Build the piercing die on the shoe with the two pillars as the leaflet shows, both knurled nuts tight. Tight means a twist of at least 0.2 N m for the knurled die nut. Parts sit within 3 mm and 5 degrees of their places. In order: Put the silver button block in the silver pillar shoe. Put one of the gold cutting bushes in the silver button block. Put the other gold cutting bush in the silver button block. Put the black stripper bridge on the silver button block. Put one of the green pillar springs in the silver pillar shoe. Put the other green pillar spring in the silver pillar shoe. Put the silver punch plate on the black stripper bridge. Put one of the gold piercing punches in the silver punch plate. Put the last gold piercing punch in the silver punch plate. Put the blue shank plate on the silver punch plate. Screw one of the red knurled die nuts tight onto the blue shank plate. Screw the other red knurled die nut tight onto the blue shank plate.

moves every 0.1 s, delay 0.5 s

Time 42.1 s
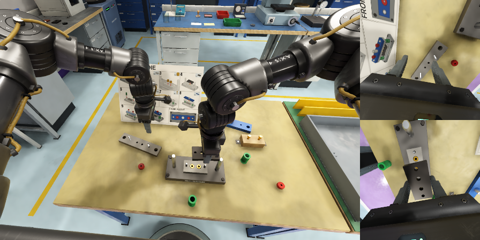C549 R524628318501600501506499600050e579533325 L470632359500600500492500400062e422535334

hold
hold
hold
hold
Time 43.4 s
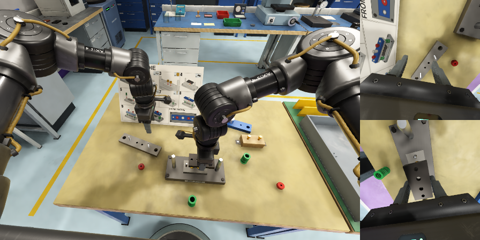C549 R522637317500600500508500600050e574541326 L470633359500600500492500400062e421535334

hold
hold
hold
R500503499
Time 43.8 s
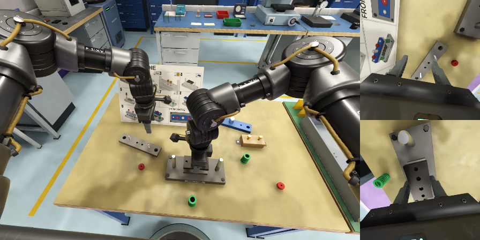C549 R518642317500600500508500600050e571545327 L470633359500600500492500400062e422535334

R500508499
R500510499
R500508500
R500504500
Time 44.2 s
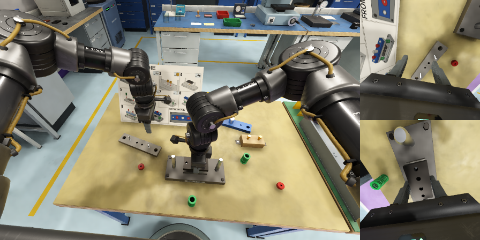C549 R519643318500600500508500600050e571546327 L470633359500600500492500400062e422535334

hold
hold
hold
R500501500500500500512
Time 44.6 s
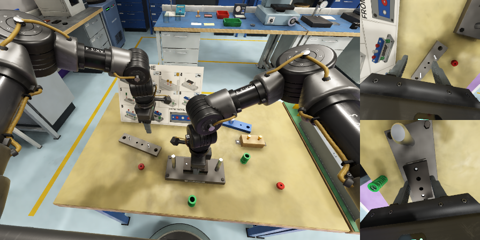C549 R518647317500600500508500600050e571549327 L470633359500600500492500400062e421535334

hold
hold
hold
hold
hold
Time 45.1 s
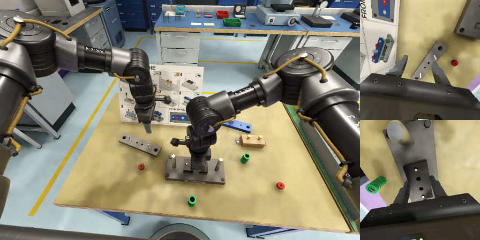C549 R519647318500600501508499600050e571549327 L470633359500600500492500400062e422535334

hold
hold
L502500493500500500491
L504500482
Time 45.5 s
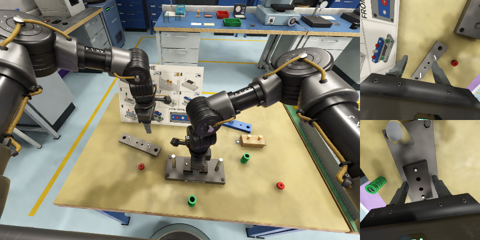C549 R519648318500600501508499600062e571550327 L470633359500600500492500400062e422535334

R500494499 L508500466
R500484499 L512501450
R505477505e507478498 L515501439e504500501
R514476516 L516501434e512499502
R524481528500500500491 L517500433e522498503
R533488539 L519501432e533500504
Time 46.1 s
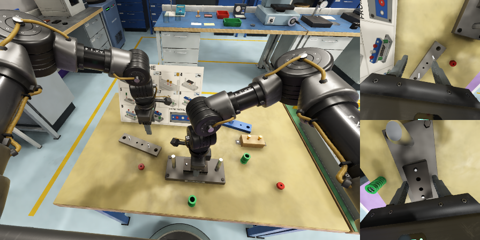C549 R519648318500600500508500600062e571549327 L471633354500600500492500400054e421535334

R541494543 L526502437e547502504
R547497540 L537502443
R552496529 L547501449
R556495514 L553501454
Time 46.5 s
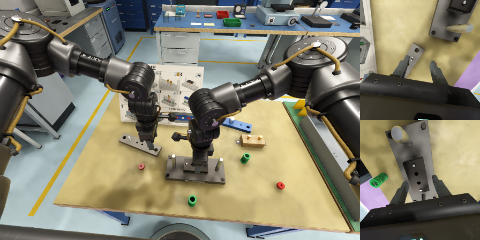C549 R522639322500600501508499600062e577541326 L477633331500600501492501400053e425535335

R559495498 L554501456
R558496483e552492477 L553502458
R554498476 L542507467
R549500475 L526516479
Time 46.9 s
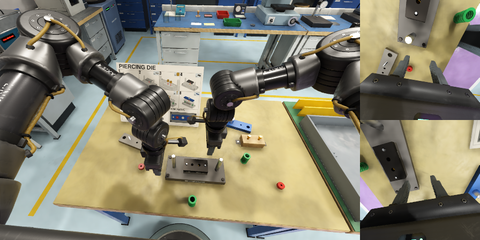C549 R538636337500600500508500600053e592539323 L488634307500600501492501400053e448536335

R537506480 L511517491
R521513489 L502511498
R508515495 Le502498499
hold
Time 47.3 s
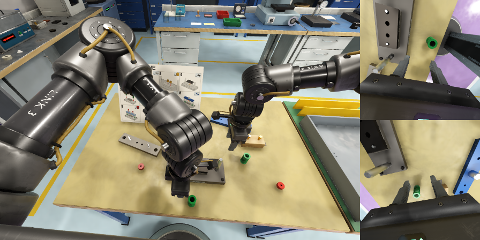C549 R560635335500600501507499600053e612536315 L509634290500600500492500400053e474538329

hold
hold
R500500500
hold
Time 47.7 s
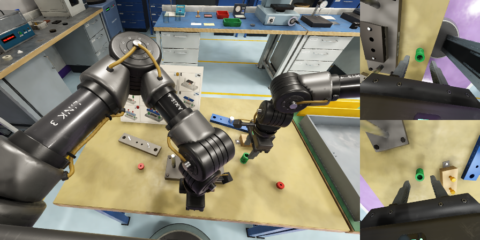C549 R573638329500600501508499600053e622539309 L513640287500600500492500400053e479542327

L500500500
hold
hold
L500507500
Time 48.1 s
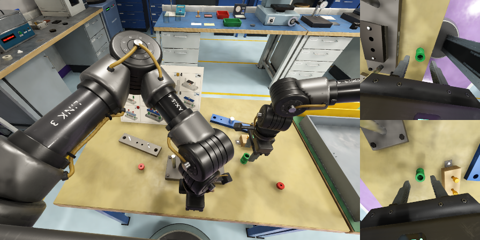C549 R573640328500600501508499600053e622540309 L513640287500600500492500400053e479542327

L500515500
L500520500
L500521500
L500519500
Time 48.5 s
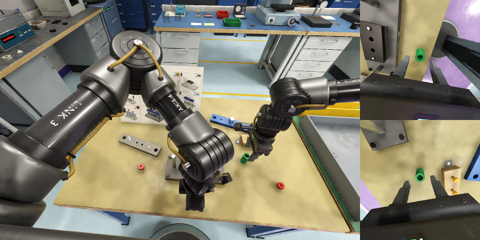C549 R573640328500600501508499600053e622540309 L513640287500600500492500400053e479542327

L499517500
L500510500
hold
hold
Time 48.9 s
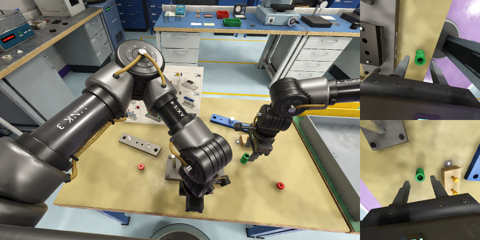C549 R573640328500600501508499600053e622540309 L514647287500600500492500400053e480548327

L500500499500500500460
L500500499500500500460
L499500500500500500460
L499500500500500500461
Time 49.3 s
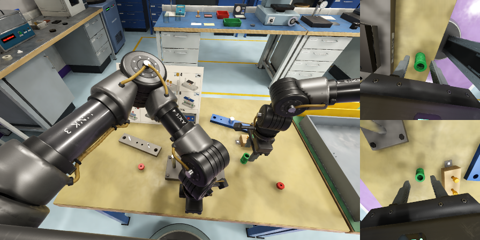C549 R573640328500600501508499600053e622540309 L514651287500600500492500400053e480552327

hold
hold
L500498500
L500492500
L500485500
